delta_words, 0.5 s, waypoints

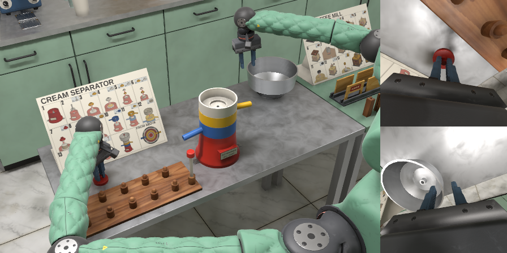R 216 864 1578, 10 99 2, -97 11 -22, 38. L -355 1020 1076, 0 100 0, -61 0 -79, 13. Base. Camera 1046, -2 60 80, 100 3 0

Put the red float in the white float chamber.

R right 7 down 30 away 33 tipaway 0 L right 0 tipaway 0 close 13 B500500500
